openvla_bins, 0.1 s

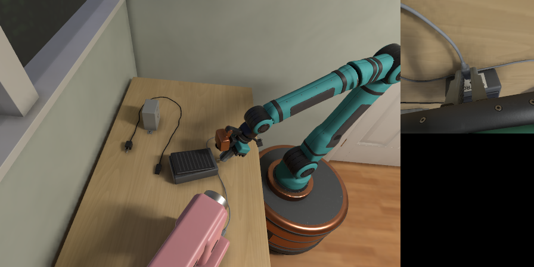R 99 98 1045, -51 67 54, 29 73 -62, 13. Base. Camera 879, 6 -66 -75

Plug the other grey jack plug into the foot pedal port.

126 128 127 128 128 128 0 128 128 128
